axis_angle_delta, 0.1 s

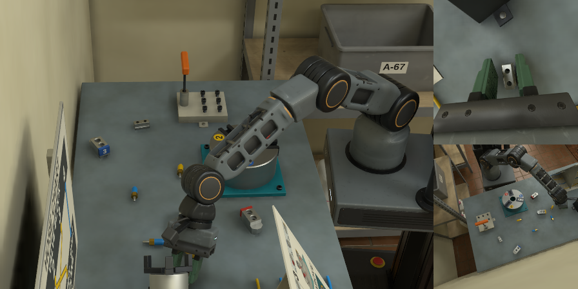R 524 493 37, 14 52 -84, 96 -27 0, 29. Base. Camera 469 1470 1162, 0 -78 -63, -100 -4 5

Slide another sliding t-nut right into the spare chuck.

position: 0.1 0.4 -0.7; rotation: 0.57 -0.81 -0.15 0.1; gripper: 0.0
base: 0.0 0.0 0.0
